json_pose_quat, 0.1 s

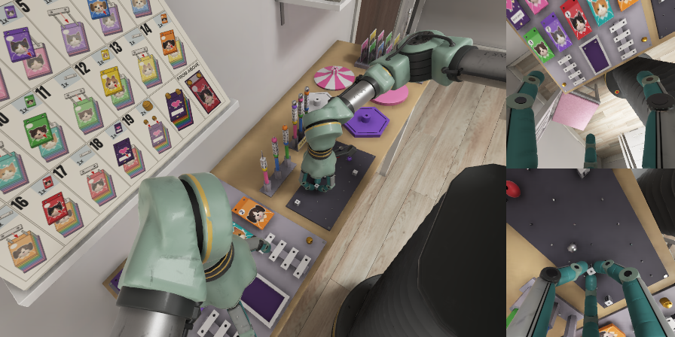R 478 -114 17, 0 0 -100, -36 93 0, 12, tips 0 -14 147, 12 7 147, -13 8 148. L 420 270 257, 0 0 -100, 0 -100 0, 142, tips 0 82 147, 71 -41 147, -71 -41 147. Camera 282 303 699, 45 -42 -79, -79 -59 -14
{"right": {"position": [0.478, -0.114, 0.017], "rotation": [0.002, -0.182, 0.983, 0.000], "gripper": 0.012, "thumb": [0.000, -0.014, 0.147], "index": [0.012, 0.007, 0.147], "middle": [-0.013, 0.008, 0.148]}, "left": {"position": [0.420, 0.270, 0.257], "rotation": [0.000, 1.000, 0.000, -0.001], "gripper": 0.142, "thumb": [0.000, 0.082, 0.147], "index": [0.071, -0.041, 0.147], "middle": [-0.071, -0.041, 0.147]}}

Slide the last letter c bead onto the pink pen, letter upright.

{"right": {"gripper": 0.000, "thumb": [0.000, -0.014, 0.146], "index": [0.008, 0.004, 0.147], "middle": [-0.012, 0.007, 0.147]}}
